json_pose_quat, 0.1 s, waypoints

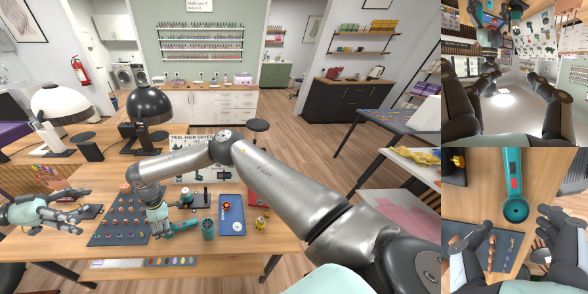R 524 63 85, -1 0 -100, -100 9 1, 75, tips 0 -48 144, 23 46 147, 0 45 147, -23 45 146. L 584 266 294, 17 -93 -34, 98 17 0, 44, tips 0 31 145, 23 -101 131, 0 -30 147, -23 -101 131. Base. Head -24 36. Camera 136 -32 728, 74 -32 -59, -40 -92 0
{"right": {"position": [0.524, 0.063, 0.085], "rotation": [0.004, 0.674, -0.739, 0.000], "gripper": 0.075, "thumb": [0.000, -0.048, 0.144], "index": [0.023, 0.046, 0.147], "middle": [0.000, 0.045, 0.147], "ring": [-0.023, 0.045, 0.146]}, "left": {"position": [0.584, 0.266, 0.294], "rotation": [0.441, 0.527, 0.627, -0.368], "gripper": 0.044, "thumb": [0.000, 0.031, 0.145], "index": [0.023, -0.101, 0.131], "middle": [0.000, -0.030, 0.147], "ring": [-0.023, -0.101, 0.131]}, "base": [0.000, 0.000, 0.000], "head": [-0.413, 0.633]}

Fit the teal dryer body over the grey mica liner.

{"right": {"position": [0.521, 0.062, 0.081], "rotation": [0.004, 0.675, -0.738, -0.001], "gripper": 0.076, "thumb": [0.000, -0.048, 0.145], "middle": [0.000, 0.046, 0.147], "ring": [-0.023, 0.046, 0.146]}, "left": {"rotation": [0.443, 0.528, 0.624, -0.368], "index": [0.023, -0.103, 0.128], "ring": [-0.023, -0.103, 0.129]}, "head": [-0.410, 0.633]}
